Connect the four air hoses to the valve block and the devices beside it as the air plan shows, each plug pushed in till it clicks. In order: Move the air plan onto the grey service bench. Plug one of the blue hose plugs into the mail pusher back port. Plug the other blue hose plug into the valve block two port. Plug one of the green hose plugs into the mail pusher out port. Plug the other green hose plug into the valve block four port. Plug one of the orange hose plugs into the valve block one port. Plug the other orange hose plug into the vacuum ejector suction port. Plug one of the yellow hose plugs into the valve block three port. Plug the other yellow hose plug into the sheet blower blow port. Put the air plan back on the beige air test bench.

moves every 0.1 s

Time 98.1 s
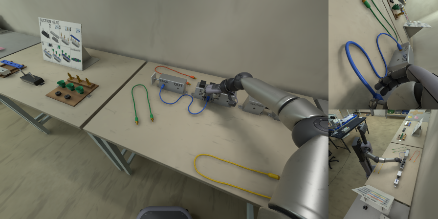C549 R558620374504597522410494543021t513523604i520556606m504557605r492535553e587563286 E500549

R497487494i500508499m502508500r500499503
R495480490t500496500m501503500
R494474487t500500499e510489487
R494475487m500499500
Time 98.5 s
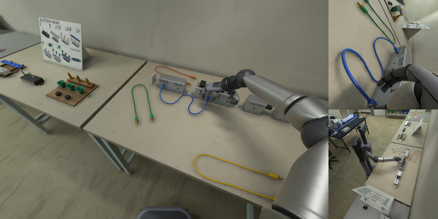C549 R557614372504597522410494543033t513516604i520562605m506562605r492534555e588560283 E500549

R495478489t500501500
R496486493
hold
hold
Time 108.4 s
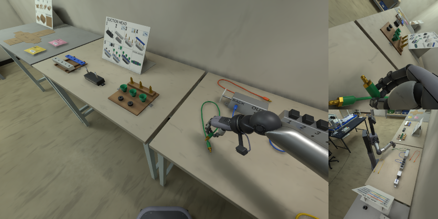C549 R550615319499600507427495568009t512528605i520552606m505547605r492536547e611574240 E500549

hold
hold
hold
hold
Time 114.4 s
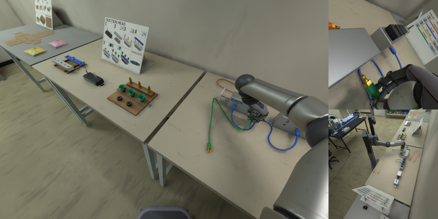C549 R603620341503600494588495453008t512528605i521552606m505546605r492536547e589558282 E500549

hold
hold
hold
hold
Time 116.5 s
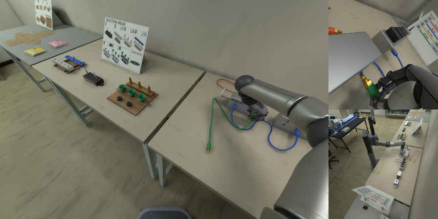C549 R604620343505600498588494454008t512528605i521552606m505546605r492536547e589558282 E500549

R503501504
R502501503
R502500503
R501499503
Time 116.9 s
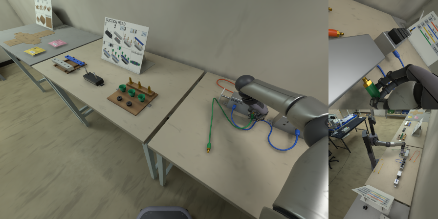C549 R605621344505600498589494454008t512528605i521552606m505546605r492536547e588558283 E500549

R501498503
hold
hold
R500499501t501511497i499494498m500495498
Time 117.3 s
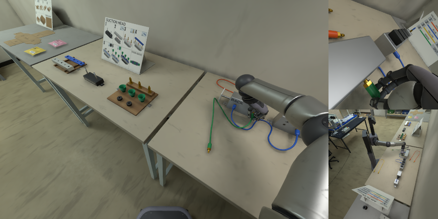C549 R606620345505600498589494454009t512528605i521552606m505546605r492536547e588558284 E500549

Rt502512497
Rt502513496
Ri499493498
R501499501t503520493i498490497m500491496
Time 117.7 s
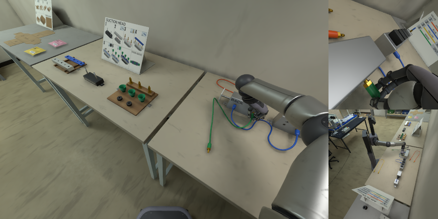C549 R606620345505600498589494454008t512528605i521552606m505546605r492536547e588558284 E500549

R501499502t504528487i497485494m499487493
R502499504t504529486
R503499506t504529486i497485494m498486492
R504499509m496487493
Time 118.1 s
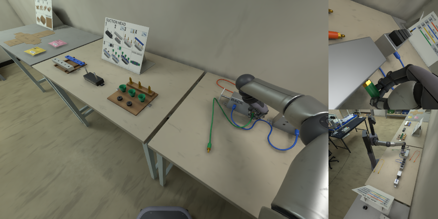C549 R606620346505600498589494454007t512529605i520551605m508546605r492536547e587559285 E500549

R504499509
R505499510
R506500512
R506500512
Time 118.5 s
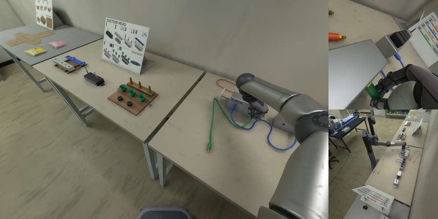C549 R607620348505600498588494454007t511528605i519550605m507545605r492536547e586559287 E500549

hold
hold
hold
hold
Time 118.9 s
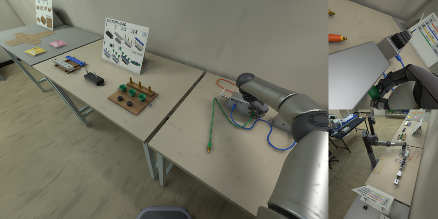C549 R608620349505600497588494454007t511528605i519550605m507545605r492536547e585560288 E500549

R501499504
R499499500
R497499497
R496499495
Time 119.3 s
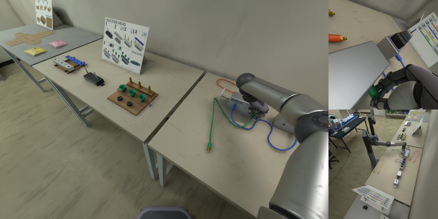C549 R607620347505600498588494454007t511529605i519550605m507545605r492536547e586559286 E500549

R496499495
Rt504527488i498487495m497488494
Rt503523491i499489496m497490495r500500499
R497498497t503526489i498487495m497488494
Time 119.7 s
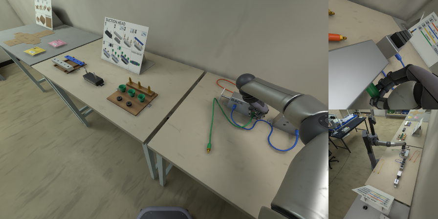C549 R606620346505600499589494454006t513529605i520551605m507545605r492536547e586558284 E500549

Rt503528487i498486494m497487493
Rt503529486i497484494m498486492
hold
R498498498t503526488i497486495m499489494r500500501
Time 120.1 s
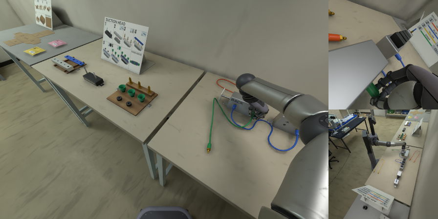C549 R606620346505600499589494454005t513530605i521551606m504544605r492536546e586558284 E500549

R499498499t501511495i498496498m501501498r500499504
Rt500494499i500506499m502513500r500498508
R500499499t500488500i500510500m501515500r500499506
R499495497t500486500i500510499m501516500r500499505
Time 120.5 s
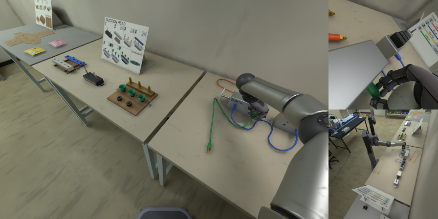C549 R607620346505600498589494454016t513526604i520556605m505554605r492535553e586558285 E500549

R496487494i500507500m500509501r500499503
R491481490500498499500t500496500i500502500m500503500
R486477487500495499500e512489483
R484479486500489500500
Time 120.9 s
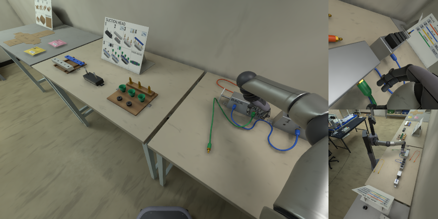C549 R605617345506600498589494455033t513516604i520562605m505562605r492534556e588556282 E500549

R483483487500482500500i500499500
R483488488500475500500
R481491488499470500500
R480493488499467501500
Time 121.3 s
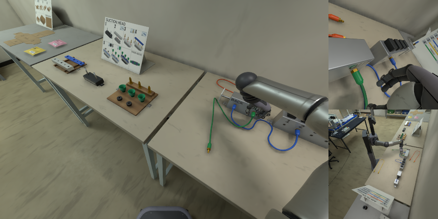C549 R600611341506600500597494478032t513517604i520561605m505562605r492534556e594553274 E500549

R479495489499466501500
R479497489499466500500e519507471
R479498489500465500500
R479499490500465500500
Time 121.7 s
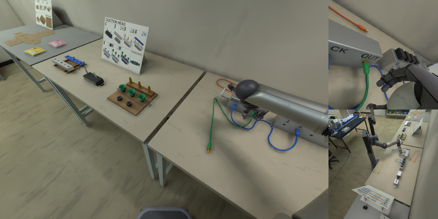C549 R594610338506600501599494511032t513517604i520561605m505562605r492534556e600554266 E500549

R478499490500466500500
R478500490499466500500
R478500490499466500500
R479501490499466500500
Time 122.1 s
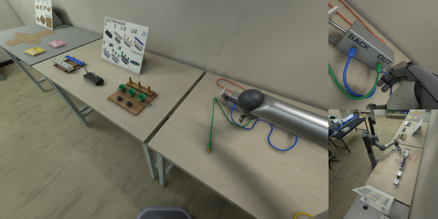C549 R587610335505600503588494547032t513517604i520561605m505562605r492534556e604558257 E500549

R479501490500466500500
R478500490500465500500
R478500490500465500500
R478500490500465500500
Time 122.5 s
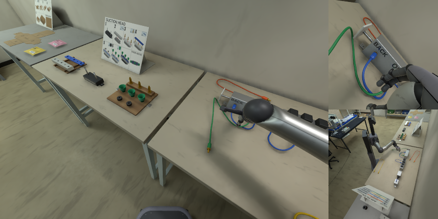C549 R580611331504600504560495580032t513517604i520561605m505562605r492534556e608565248 E500549

R479500490500466500500
R479500490500466499500
R479500490500466499500
R479500491500466499500
